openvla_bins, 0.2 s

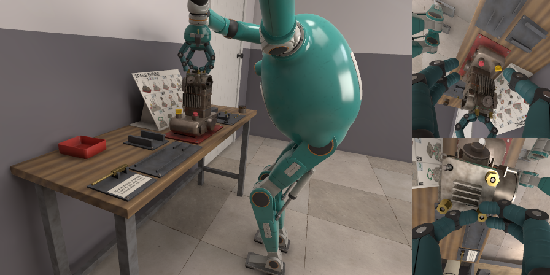R -32 -299 1113, -4 94 33, 99 9 -13, 5, tips 0 -13 130, 12 6 130, -12 13 131. L -34 -253 897, -4 82 57, -100 -4 -2, 63, tips 0 41 145, 12 -39 147, -12 -39 147. Base. Camera 1063, 4 -94 -33

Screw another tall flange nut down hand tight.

130 128 127 124 209 156 0 128 128 128 128 128 128 128 128 127 128 128 128 128 128 128 128 128 128 128 128 128 128 128 128 128 128 128 128
